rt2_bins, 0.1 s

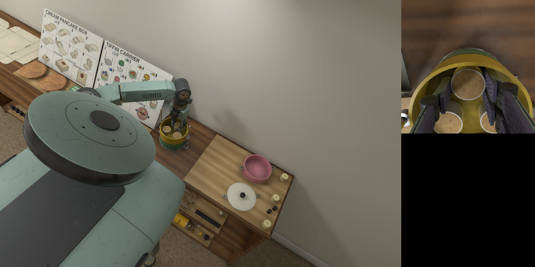R 623 100 85, 0 0 -100, -8 -100 0, 39. Base. Camera -34 -275 1037, 57 21 -79, 52 -84 15

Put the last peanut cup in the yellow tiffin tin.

0 128 128 128 128 128 128 140 128 128 128
